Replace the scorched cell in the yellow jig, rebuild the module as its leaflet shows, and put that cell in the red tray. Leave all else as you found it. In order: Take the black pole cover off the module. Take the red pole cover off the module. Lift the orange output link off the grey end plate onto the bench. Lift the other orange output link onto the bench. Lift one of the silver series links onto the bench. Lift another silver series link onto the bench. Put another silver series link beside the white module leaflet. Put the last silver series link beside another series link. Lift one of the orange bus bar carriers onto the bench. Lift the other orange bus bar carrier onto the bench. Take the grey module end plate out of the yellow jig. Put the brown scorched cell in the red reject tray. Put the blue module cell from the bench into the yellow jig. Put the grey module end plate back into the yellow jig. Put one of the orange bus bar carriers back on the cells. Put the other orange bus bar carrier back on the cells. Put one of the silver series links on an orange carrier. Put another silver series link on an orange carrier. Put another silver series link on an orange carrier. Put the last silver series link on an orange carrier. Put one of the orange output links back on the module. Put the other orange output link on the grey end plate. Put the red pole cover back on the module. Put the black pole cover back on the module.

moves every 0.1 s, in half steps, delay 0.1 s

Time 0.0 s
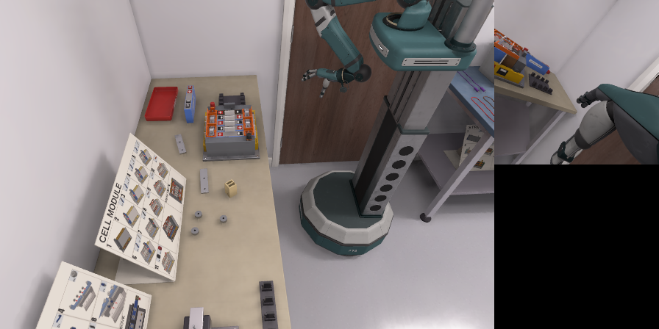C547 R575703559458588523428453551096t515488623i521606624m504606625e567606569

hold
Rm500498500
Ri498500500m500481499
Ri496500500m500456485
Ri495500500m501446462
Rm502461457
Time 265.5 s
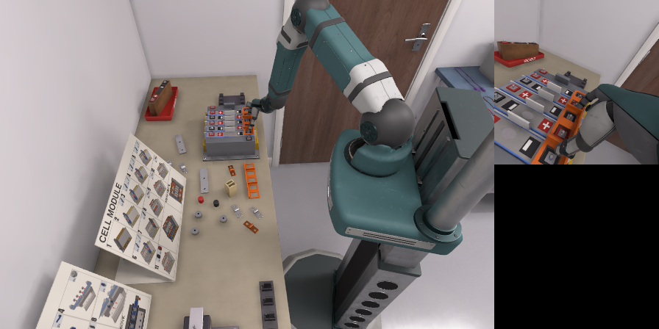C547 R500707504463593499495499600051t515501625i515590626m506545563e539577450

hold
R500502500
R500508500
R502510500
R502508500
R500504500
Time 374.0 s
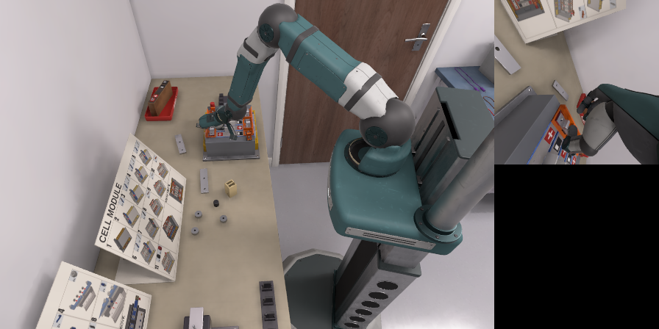C547 R462702482503583556400500506017t517525607i517569608m506544574e517576431

R506520394498484500500
R507526396500484498500
R509528396500482500500
R508528394498482500500
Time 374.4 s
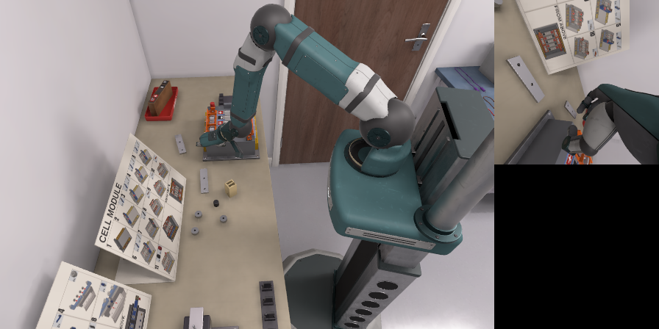C547 R463706460497583556400500494017t517525607i517569608m506544574e512575424

R508530394498482500500
R508530394498480500500
R507532396500480500500
R505540400500480498500
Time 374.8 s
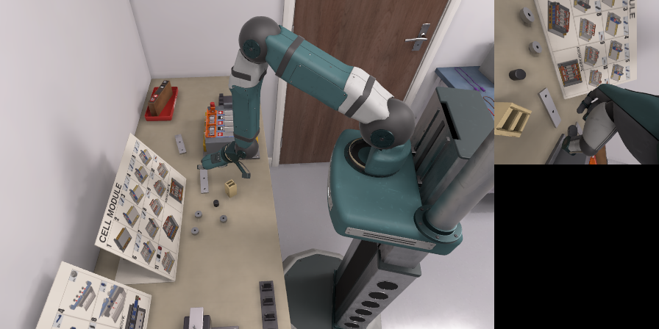C547 R465712438489583554402500481017t517525607i517569608m506544574e506578415

R507548408498480498500
R506554430498486500500
R503552455500490500500
R500544476500494500500
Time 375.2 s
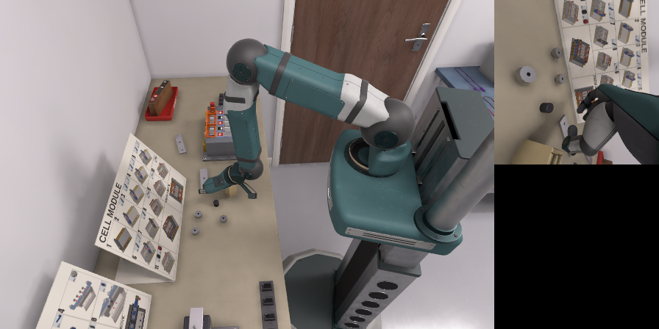C547 R467723419482584552406500467017t517525607i517569608m506544574e498590405

R500534488
R499524494
R499516496
hold
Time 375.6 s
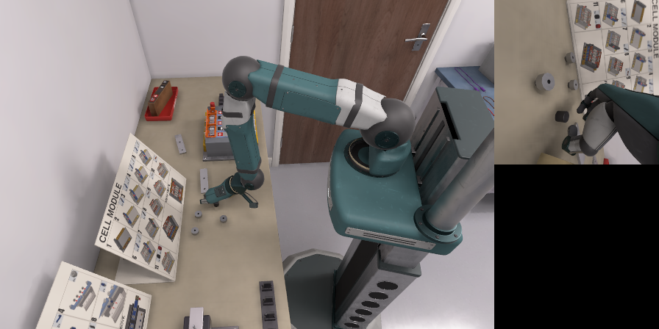C547 R467730416481584552406500465017t517525607i517569608m506544574e496595404

hold
hold
hold
hold
R502510500
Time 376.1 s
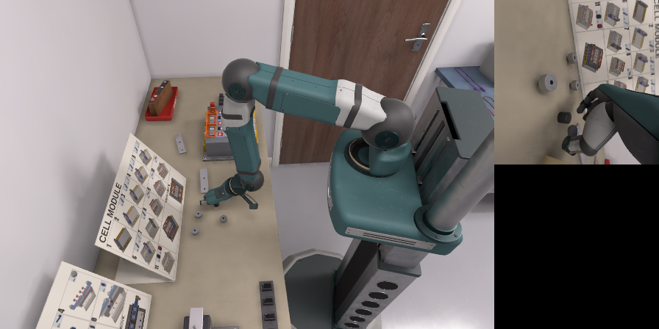C547 R467730416481584551406500465017t517525607i517569608m506544574e496596404

R502520498500500500500
R500524498
R498520500
R500514500
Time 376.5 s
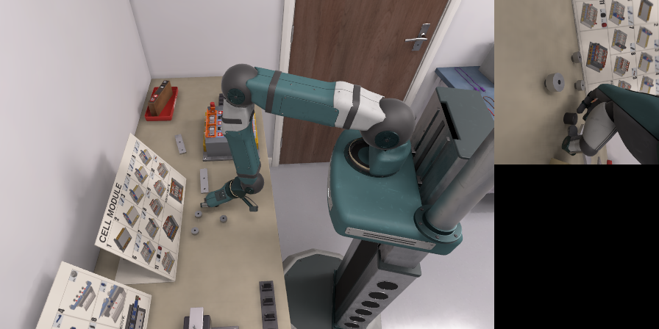C547 R467735416481584551406500465017t517525607i517569608m506544574e496601404

R502508500
R500504500
hold
hold
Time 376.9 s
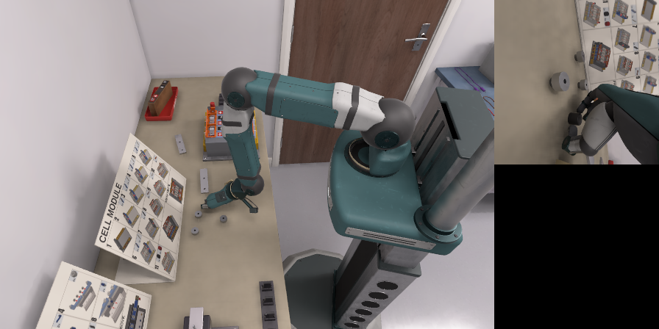C547 R467736416481584551406500465017t517525607i517569608m506544574e495602404

hold
Rt501505500i501495500
hold
Ri501495500
Ri500495500
Rt500501500i500495500
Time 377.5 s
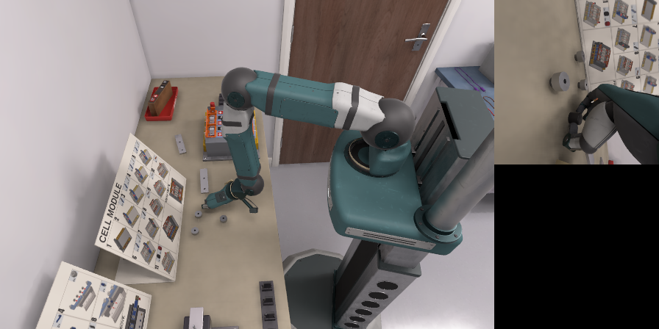C547 R467736416481584551406500465010t518529607i518564608m506544574e495602404

Rt499498500i500499500
Rt499500499i500499499m500500499
Rm500500497
Rt501503499i501497499
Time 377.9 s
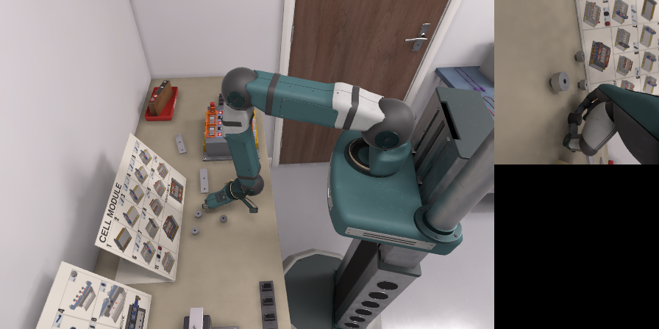C547 R467736416481584551406500465010t517528607i518562608m506544574e495602404

Rm500500497
Rm500500497
hold
hold
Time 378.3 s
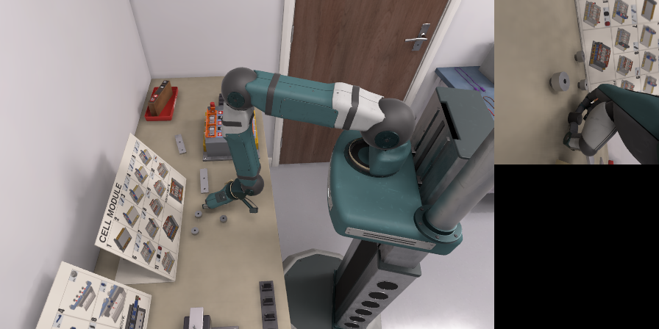C547 R467736416481584551406500465008t518530606i518562608m507544569e495602404

hold
R500496500
R500488500
R500482500
